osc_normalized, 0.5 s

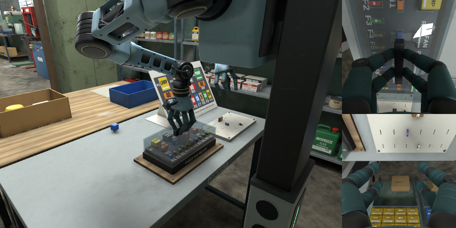R 241 -300 202, -35 1 -94, 0 -100 -1, 59, tips 19 -37 131, 19 38 131, -19 38 131, -19 -38 131. L 262 2 112, -3 0 -100, 100 0 -3, 6, tips 18 11 129, 19 -11 131, -19 -11 130, -19 11 130. Base. Camera -220 600 491, 62 -69 -38, -74 -67 0

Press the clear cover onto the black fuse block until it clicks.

[-0.002, 0.003, 0.002, 0.000, 0.000, 0.000, -0.06, 0.000, 0.000, 0.000, 0.000, 0.000, 0.000, 0.000, 0.000, 0.000, 0.000, 0.000, 0.000, -0.002, 0.001, -0.065, 0.000, 0.000, 0.000, 1.00, 0.001, 0.001, -0.006, 0.000, -0.005, 0.011, 0.000, 0.000, 0.000, 0.000, 0.000, 0.000, 0.000, 0.000, 0.000]
